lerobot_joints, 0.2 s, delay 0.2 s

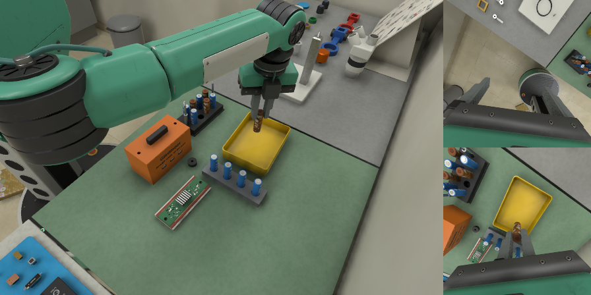R joints 99 12 -99 67 -79 88 -55, 696 -27 148, -1 0 -100, 95 32 -1, 17. L joints 120 70 -94 110 108 -109 42, 479 403 305, 0 0 -100, 0 -100 0, 110. Torso joints 533. Camera 686 -494 582, -10 62 -78, 98 19 3
{"right_j1.pos": 99.2, "right_j2.pos": 12.2, "right_j3.pos": -98.8, "right_j4.pos": 67.0, "right_j5.pos": -78.7, "right_j6.pos": 87.7, "right_j7.pos": -54.8, "right_grip.pos": 15, "left_j1.pos": 119.9, "left_j2.pos": 70.4, "left_j3.pos": -93.9, "left_j4.pos": 109.7, "left_j5.pos": 108.2, "left_j6.pos": -109.1, "left_j7.pos": 42.0, "left_grip.pos": 100, "t1.pos": 532.8}

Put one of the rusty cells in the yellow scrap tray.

{"right_j1.pos": 94.0, "right_j2.pos": 11.3, "right_j3.pos": -100.7, "right_j4.pos": 63.0, "right_j5.pos": -82.0, "right_j6.pos": 83.2, "right_j7.pos": -57.9, "right_grip.pos": 7, "left_j1.pos": 119.9, "left_j2.pos": 70.5, "left_j3.pos": -93.9, "left_j4.pos": 109.7, "left_j5.pos": 108.2, "left_j6.pos": -109.1, "left_j7.pos": 42.0, "left_grip.pos": 100, "t1.pos": 532.9}
